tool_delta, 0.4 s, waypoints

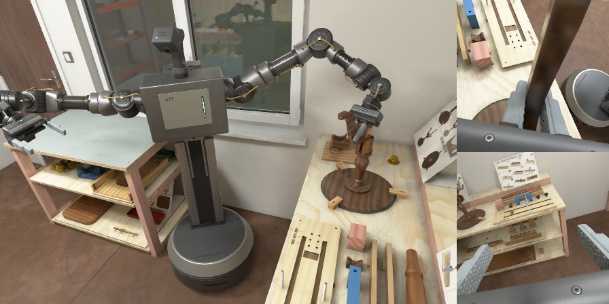R -628 422 837, 85 34 -40, -44 3 -90, 110. L 427 592 996, -56 71 -43, -61 0 80, 18. Base. Camera 907, -5 53 85, 100 9 0

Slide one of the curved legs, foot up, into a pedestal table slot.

R500500500 L492500508500500500483 B500500500
